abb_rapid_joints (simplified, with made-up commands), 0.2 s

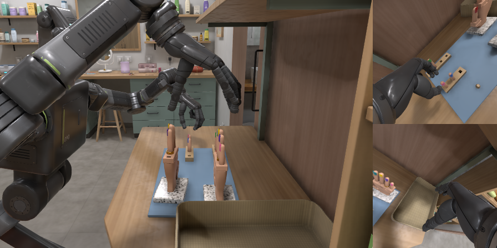R joints 126 58 -75 92 -95 96 -146, 521 -297 345, 1 -1 -100, 100 -1 1, 96, tips 15 -12 123, 21 106 124, 4 106 125, -13 107 122, -28 104 102. L joints 61 61 -31 119 74 -83 29, 479 269 119, -4 -15 -99, -94 33 -2, 32, tips 15 -25 124, 24 -72 125, 6 -72 125, -10 -41 66, -21 -39 60. Torso joints 184. Camera 513 -839 475, -4 95 -30, 100 4 -1
T_ROB_R: MoveAbsJ [126.3,57.8,-75.5,92.4,-94.9,95.7,-145.6], v10, fine, tool0;
T_ROB_R: g_MoveTo 96.0;
T_ROB_R: Set_thumb [14.9,-12.0,123.1];
T_ROB_R: Set_index [21.1,105.7,124.2];
T_ROB_R: Set_middle [3.9,106.3,125.3];
T_ROB_R: Set_ring [-12.5,106.7,121.6];
T_ROB_R: Set_little [-28.2,104.4,102.2];
T_ROB_L: MoveAbsJ [60.9,60.5,-30.5,119.2,73.7,-83.4,28.8], v10, fine, tool0;
T_ROB_L: g_MoveTo 32.0;
T_ROB_L: Set_thumb [15.1,-24.6,124.1];
T_ROB_L: Set_index [23.6,-71.6,125.2];
T_ROB_L: Set_middle [6.4,-71.6,125.0];
T_ROB_L: Set_ring [-9.7,-40.7,65.5];
T_ROB_L: Set_little [-21.4,-39.2,59.7];
Set_torso [184.4];

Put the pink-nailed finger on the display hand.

T_ROB_L: MoveAbsJ [62.3,59.5,-31.9,120.2,71.9,-85.2,27.9], v30, fine, tool0;
T_ROB_L: g_MoveTo 23.8;
T_ROB_L: Set_thumb [15.1,-30.6,123.1];
T_ROB_L: Set_index [23.6,-65.6,124.2];
T_ROB_L: Set_middle [6.3,-65.6,124.0];
T_ROB_L: Set_ring [-9.7,-40.7,65.1];
T_ROB_L: Set_little [-20.8,-39.2,59.1];
